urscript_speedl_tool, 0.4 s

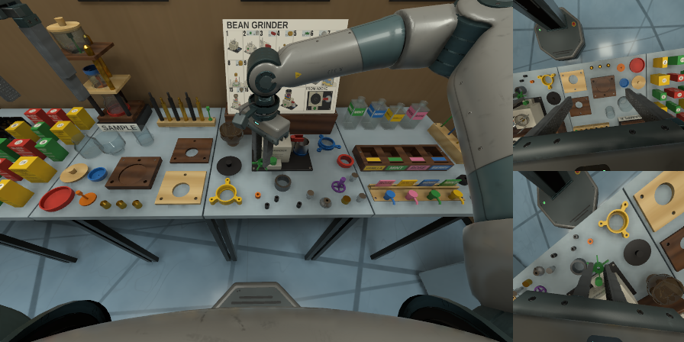R 17 429 378, 0 100 0, -71 0 70, 25. L -411 193 343, 0 100 0, -100 0 -1, 128. Base. Camera 545, 0 79 61, 100 0 0

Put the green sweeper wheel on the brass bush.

speedl(in_tool([-0.167, 0.086, -0.121, 0.00, 0.00, 0.00]), a=5) # right
rq_move(210) # right
speedl(in_tool([0.000, 0.000, 0.000, 0.00, 0.00, 0.00]), a=5) # left
rq_move(0) # left
set_base([0.000, 0.000, 0.000])
